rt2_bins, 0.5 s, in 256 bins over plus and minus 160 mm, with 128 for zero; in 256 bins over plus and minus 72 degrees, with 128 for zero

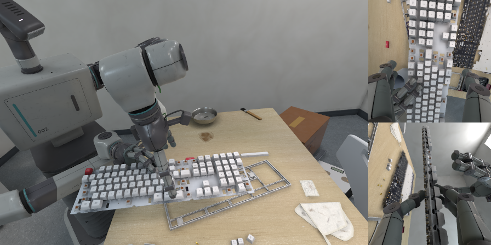R 657 101 211, 99 14 0, 0 0 100, 15, tips 0 -15 144, 12 15 146, -12 18 146. L 715 116 261, 4 16 -99, 78 -62 -7, 126, tips 0 75 145, 12 -74 147, -12 -74 147. Camera 1000 -61 581, -65 55 -53, 69 71 -11

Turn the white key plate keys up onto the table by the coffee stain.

0 128 128 128 128 128 128 255 128 128 129 128 129 129 128 128 127 123 124 97 127 134 127 0 128 128 128 128 128 128 128 128 128
